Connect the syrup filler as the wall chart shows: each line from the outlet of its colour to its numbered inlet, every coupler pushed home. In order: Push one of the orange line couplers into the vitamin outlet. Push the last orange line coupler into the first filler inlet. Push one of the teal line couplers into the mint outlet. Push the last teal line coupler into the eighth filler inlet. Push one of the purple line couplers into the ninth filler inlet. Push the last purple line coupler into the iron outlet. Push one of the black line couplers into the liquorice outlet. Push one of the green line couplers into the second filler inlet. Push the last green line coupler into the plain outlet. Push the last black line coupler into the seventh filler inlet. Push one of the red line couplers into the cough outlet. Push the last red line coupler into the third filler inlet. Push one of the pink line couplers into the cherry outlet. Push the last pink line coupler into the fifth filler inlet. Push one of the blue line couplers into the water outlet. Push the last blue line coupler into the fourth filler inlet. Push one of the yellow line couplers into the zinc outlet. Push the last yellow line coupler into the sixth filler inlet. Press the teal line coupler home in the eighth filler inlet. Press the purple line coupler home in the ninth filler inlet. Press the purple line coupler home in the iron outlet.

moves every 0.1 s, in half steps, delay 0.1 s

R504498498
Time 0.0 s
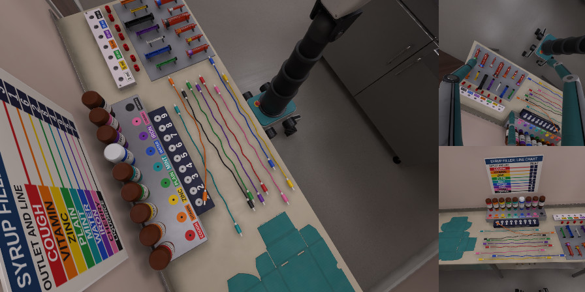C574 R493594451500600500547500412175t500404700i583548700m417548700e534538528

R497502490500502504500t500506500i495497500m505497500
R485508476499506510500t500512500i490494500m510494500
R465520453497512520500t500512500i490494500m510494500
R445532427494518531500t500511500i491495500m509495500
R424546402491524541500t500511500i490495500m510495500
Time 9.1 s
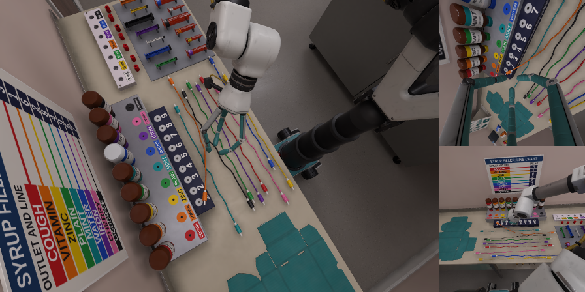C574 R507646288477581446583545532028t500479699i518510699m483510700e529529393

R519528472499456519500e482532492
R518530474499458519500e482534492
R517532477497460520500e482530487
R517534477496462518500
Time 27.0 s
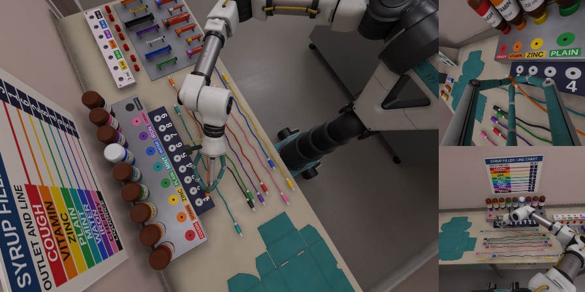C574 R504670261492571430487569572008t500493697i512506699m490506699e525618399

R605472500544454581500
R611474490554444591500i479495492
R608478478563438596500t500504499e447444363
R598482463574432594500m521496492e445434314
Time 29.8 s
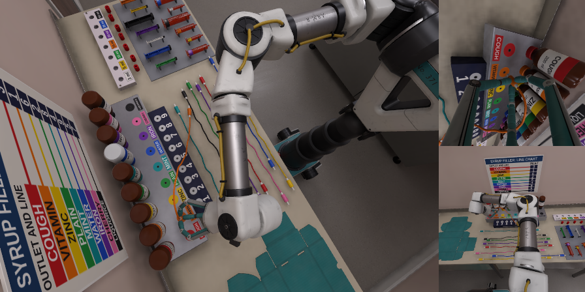C574 R482669238437577493424436489009t500493698i512507699m490506699e519588329

hold
R501506502504494498500
R501512502507490496500
R501516502509490495500
R501516502
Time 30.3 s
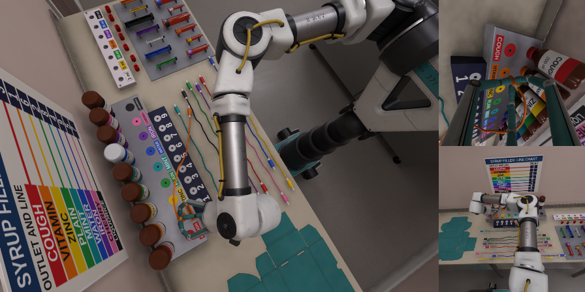C574 R482670239437577492424437486009t500493698i512507699m490506699e518588329

R502514499
R502512499
R502508499500500500500
hold
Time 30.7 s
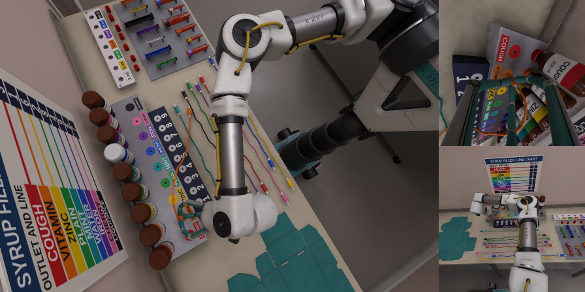C574 R482673239439579493423438482009t500493698i512507699m490506699e519589329

hold
hold
R502508499t500504498i472491488m527493488
R503514501t500509497i467488485m533490485
R504522500t500510496i466488484m534490484
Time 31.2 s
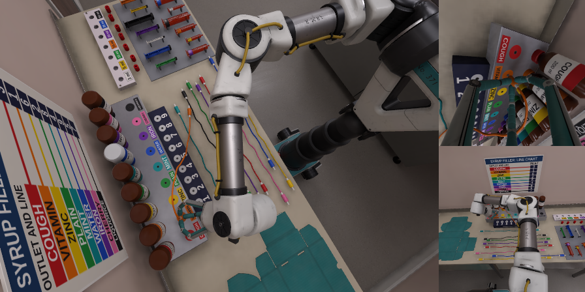C574 R482673239439579492423438483008t500493697i511507699m490506699e519590329

R504526500t500509497i468489485m533491485
R504524500i469489486
R504524500t500506498m532491486
R504522498
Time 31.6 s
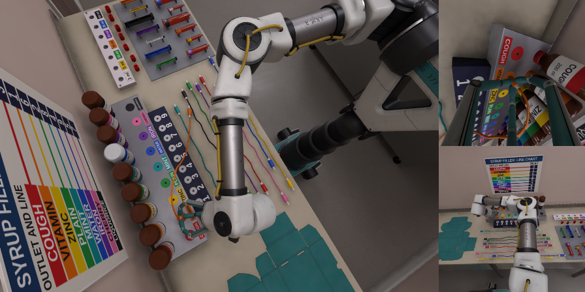C574 R482675239438578492424438483007t500496697i511509699m490507699e519591329

Rm533490485
R502508499
R502504499t500504499m533490485
R502502499i468488485
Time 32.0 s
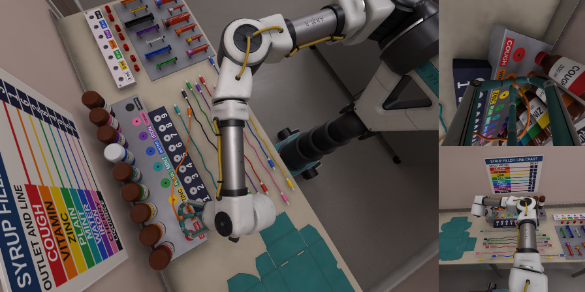C574 R482676239438578492424438483008t500496696i511509699m490508699e519592329

Rm533491485
Rt500504499
Rm534491485
hold
Rt500504499
hold
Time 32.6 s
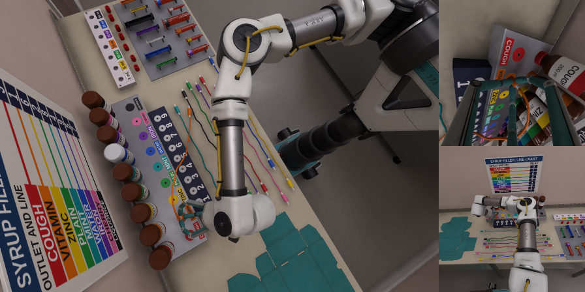C574 R482676239438578492423438483008t500496697i511509699m490507699e519591329

R502500499
R502496499t500503499i475491490m525491490
Rt500501499i491497497m509498497
R502496499t500499500i500501500m500501500
Ri501501500m499502500
Rt500498500i501501500m499502500
Rt500498500i501502500m499502500
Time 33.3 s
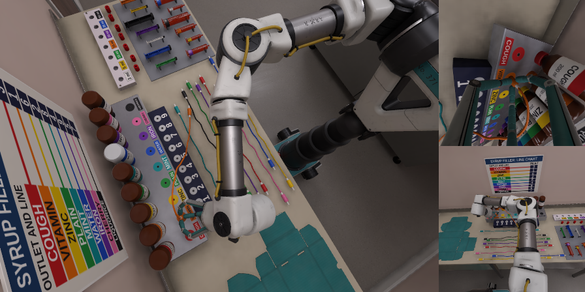C574 R482676239439579493423438483012t500494697i514509699m487508700e519591329

Rt500492501i504503500m496503500
Rt500489501i506503500m494503500
Rt500490501i505501500m496501500
Ri502499500
R504496500t500498501i499498500
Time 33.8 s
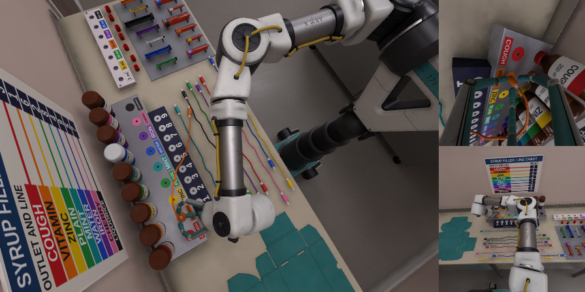C574 R482676239439579493423438483029t500481699i519512699m482511700e519591329

R510492501t500499501
R519484501
R540468503
R560450506t500497500i502501500m498501500
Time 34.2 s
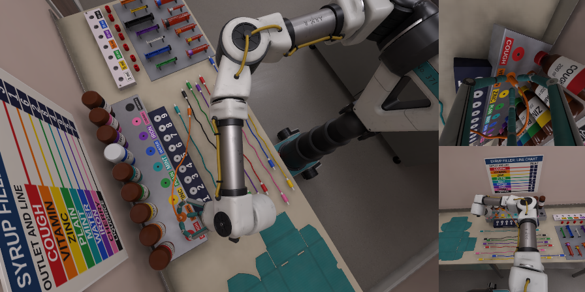C574 R483675239439579492423438483028t500480700i518510699m482511700e519590329

R581434511500502500500t500496500i503502500m497501500
R590424520497506499500e499466507
R586428538494520494500
R572434561489534492500
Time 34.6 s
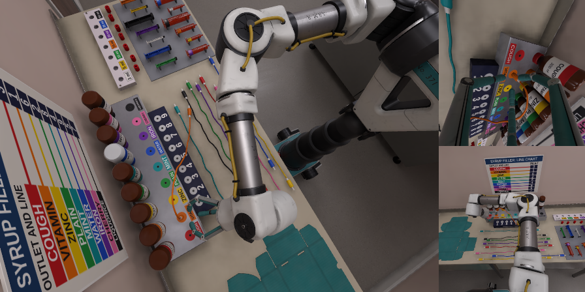C574 R493667240439579492423438484034t500476700i521512699m480512700e519585330

R543454588484556488500
R517474611479574486500
R491496635475594486500
R472510651472608490500
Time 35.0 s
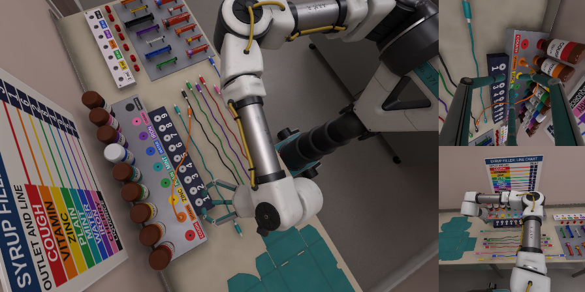C574 R502659253442582500419442508035t500476700i521512699m479512700e517583336

R459518665472622495500e482518594
R454522675475632500500e487496598
R449522680477638508500
R449524680481642515500e496472586
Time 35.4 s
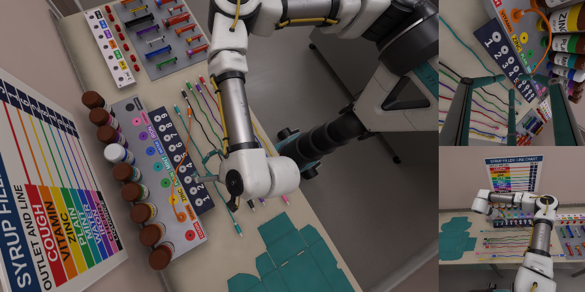C574 R497662279453586520438451561035t500476700i521512699m479512700e514585350

R452530676487642523500
R451534667493640529500
R458546650497632533500e500486538
R464560635504622537500e501494522
